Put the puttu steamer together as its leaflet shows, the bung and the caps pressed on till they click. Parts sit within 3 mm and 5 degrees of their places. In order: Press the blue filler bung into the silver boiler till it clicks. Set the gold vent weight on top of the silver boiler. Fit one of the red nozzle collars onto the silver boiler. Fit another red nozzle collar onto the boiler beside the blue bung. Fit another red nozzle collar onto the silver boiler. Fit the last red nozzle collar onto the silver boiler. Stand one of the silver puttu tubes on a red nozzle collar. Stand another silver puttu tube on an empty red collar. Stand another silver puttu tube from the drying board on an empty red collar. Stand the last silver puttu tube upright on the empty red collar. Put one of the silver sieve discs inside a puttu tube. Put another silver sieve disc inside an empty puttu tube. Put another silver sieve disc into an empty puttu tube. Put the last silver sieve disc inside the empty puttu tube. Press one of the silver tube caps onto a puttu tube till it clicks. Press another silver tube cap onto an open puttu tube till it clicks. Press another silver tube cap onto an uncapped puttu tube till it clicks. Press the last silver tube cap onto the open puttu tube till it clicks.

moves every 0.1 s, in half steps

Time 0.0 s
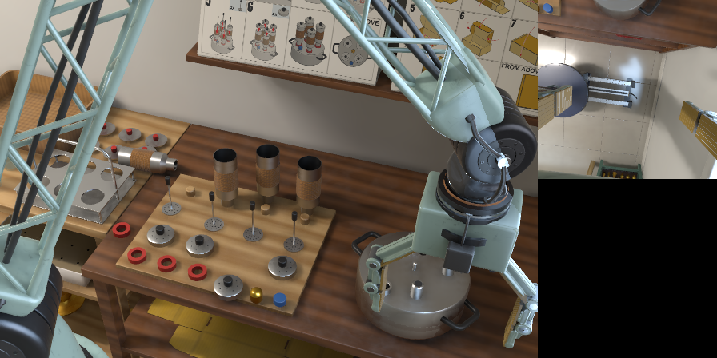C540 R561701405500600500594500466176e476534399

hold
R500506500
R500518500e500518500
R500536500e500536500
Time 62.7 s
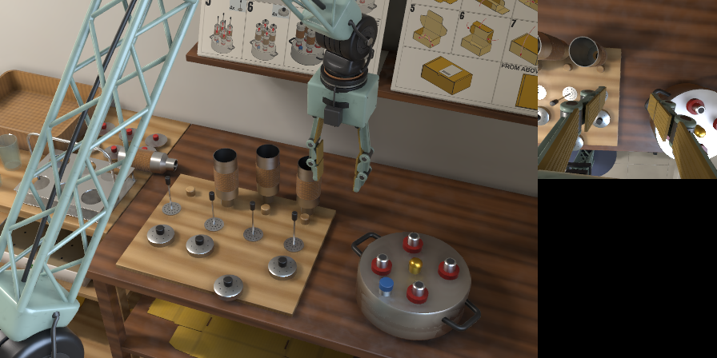C540 R535733528502600502591499458078e473570463

R449488595
R450496594506500501500
R454504587506500501500
R465512568
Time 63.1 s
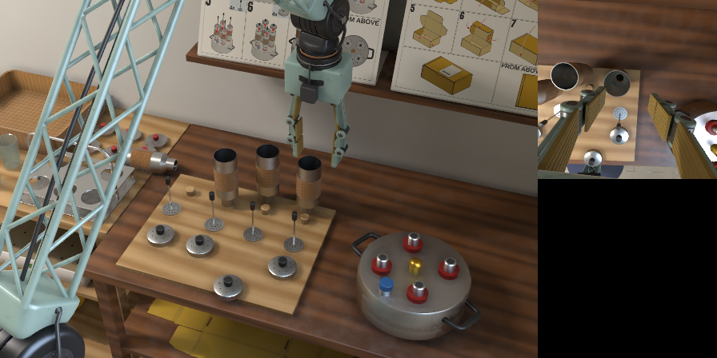C540 R525732547503600504591499458078e468572472

R479522541
R493522517
R500510504
hold
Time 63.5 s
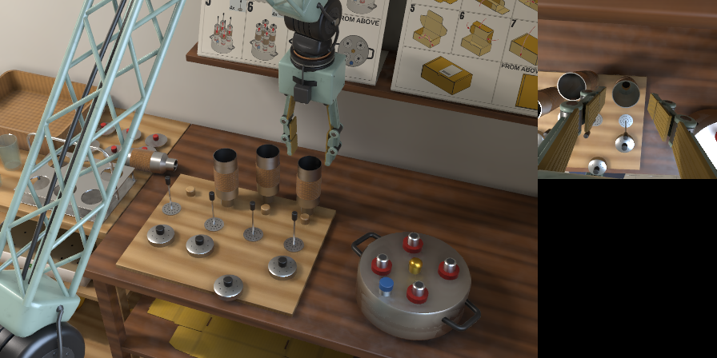C540 R522735553503600505591500458078e467575476

hold
hold
hold
R498516503501500498500
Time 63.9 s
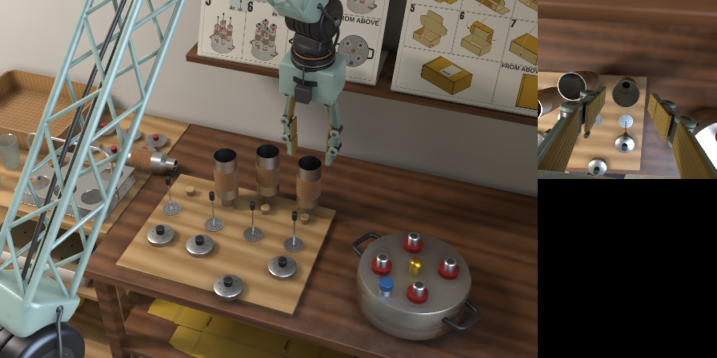C540 R522735553502600506591500458078e468574475

R497532505
R497548505
R499550502
R500544500
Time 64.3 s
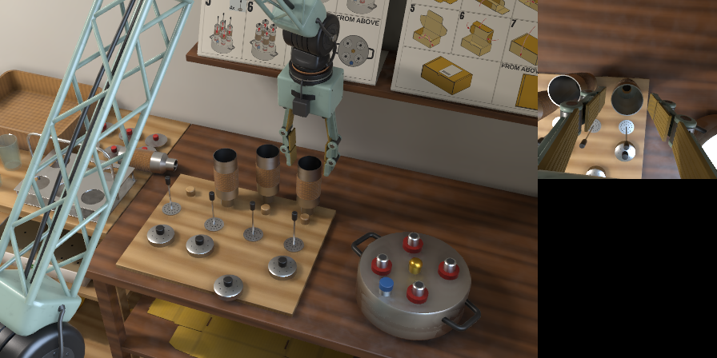C540 R521745554503600506591500458078e470578479

R498528499
R498512499
hold
hold
R500500500500500500464
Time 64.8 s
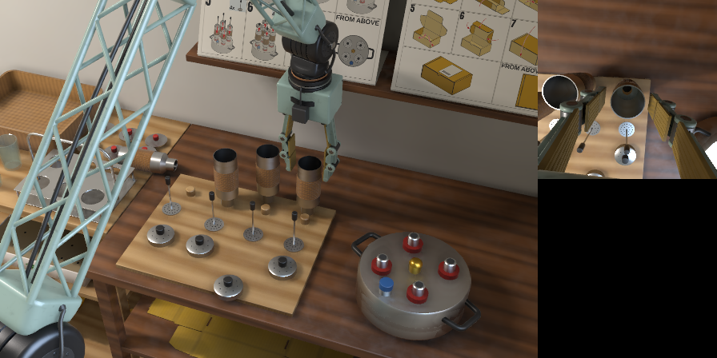C540 R521747554503600506591500458078e471580481

hold
hold
hold
hold
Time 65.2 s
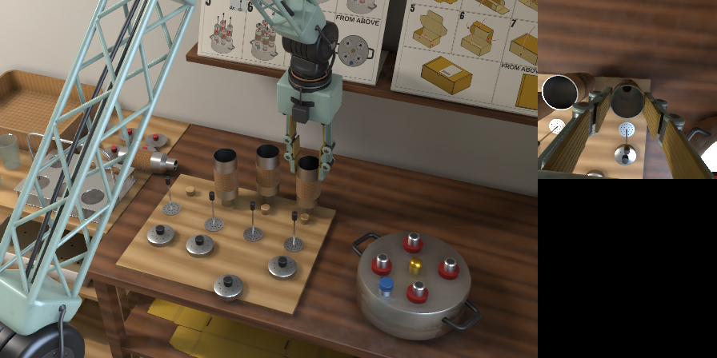C540 R521748554503600506591500458055e471580481

hold
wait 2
R500486500
R501468498
R502448497
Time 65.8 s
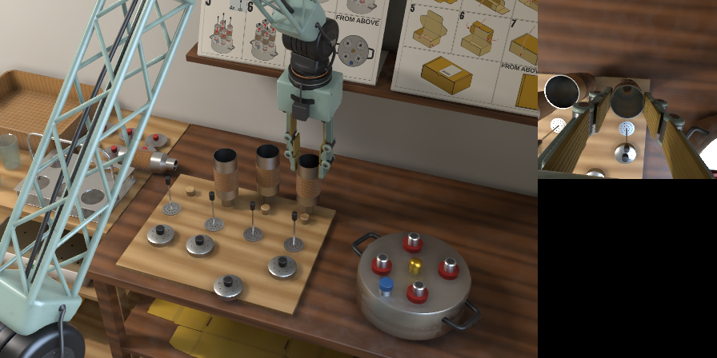C540 R521746554503600506591500458055e470578479

R509440492
R528438472
R549442452
R562448437
